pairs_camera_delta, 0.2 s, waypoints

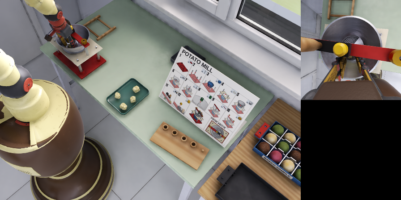R -421 -294 1479, -1 31 95, 82 54 -17, 33. Base. Camera 1254, 0 -53 -85

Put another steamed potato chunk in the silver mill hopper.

position x=+1 y=-4 z=-9 rotation rx=+0.0 ry=+0.0 rz=+0.0 grip=+6 | base forward=+0 left=+0 turn_left=+0.0
